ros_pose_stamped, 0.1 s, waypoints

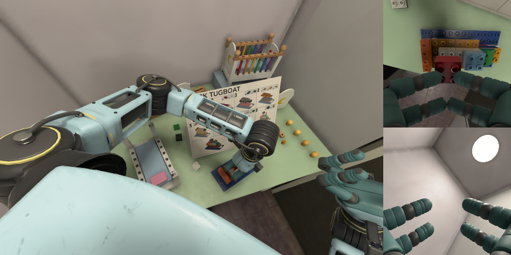R 298 -166 469, 16 50 85, -1 -86 51, 34, tips 19 -25 109, 19 25 109, -19 25 110, -19 -25 110. L 338 -42 126, -2 -3 -100, 87 -49 0, 12, tips 19 15 109, 19 -14 108, -19 -8 105, -19 8 105. Base. Head 29 57. Camera 112 33 659, 47 26 -84, 48 -88 0
right_pose: {position: {x: 0.2981, y: -0.1660, z: 0.4694}, orientation: {x: 0.075, y: 0.264, z: 0.961, w: 0.024}}
right_gripper: {position: 0.0335}
right_thumb: {thumb_x: 0.0186, thumb_y: -0.0247, thumb_z: 0.1093}
right_index: {index_x: 0.0186, index_y: 0.0251, index_z: 0.1093}
right_middle: {middle_x: -0.0186, middle_y: 0.0250, middle_z: 0.1098}
right_ring: {ring_x: -0.0186, ring_y: -0.0250, ring_z: 0.1097}
left_pose: {position: {x: 0.3379, y: -0.0418, z: 0.1262}, orientation: {x: 0.862, y: 0.506, z: -0.017, w: 0.009}}
left_gripper: {position: 0.0119}
left_thumb: {thumb_x: 0.0186, thumb_y: 0.0146, thumb_z: 0.1086}
left_index: {index_x: 0.0186, index_y: -0.0135, index_z: 0.1084}
left_middle: {middle_x: -0.0186, middle_y: -0.0084, middle_z: 0.1053}
left_ring: {ring_x: -0.0186, ring_y: 0.0077, ring_z: 0.1055}
base: {forward: 0.0000, left: 0.0000, turn_left: 0.000}
head: {pan: 0.499, tilt: 1.000}

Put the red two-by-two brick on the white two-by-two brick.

right_pose: {position: {x: 0.2976, y: -0.1649, z: 0.4696}, orientation: {x: 0.077, y: 0.265, z: 0.961, w: 0.023}}
right_gripper: {position: 0.0329}
right_thumb: {thumb_x: 0.0186, thumb_y: -0.0247, thumb_z: 0.1101}
right_index: {index_x: 0.0186, index_y: 0.0253, index_z: 0.1101}
right_middle: {middle_x: -0.0186, middle_y: 0.0246, middle_z: 0.1099}
right_ring: {ring_x: -0.0186, ring_y: -0.0252, ring_z: 0.1098}
left_pose: {position: {x: 0.3361, y: -0.0438, z: 0.1156}, orientation: {x: 0.864, y: 0.503, z: -0.018, w: 0.013}}
left_gripper: {position: 0.0000}
left_thumb: {thumb_x: 0.0186, thumb_y: 0.0097, thumb_z: 0.1054}
left_index: {index_x: 0.0186, index_y: -0.0059, index_z: 0.1037}
left_middle: {middle_x: -0.0186, middle_y: -0.0085, middle_z: 0.1052}
left_ring: {ring_x: -0.0186, ring_y: 0.0070, ring_z: 0.1053}
base: {forward: 0.0000, left: 0.0004, turn_left: -0.001}
head: {pan: 0.496, tilt: 1.000}
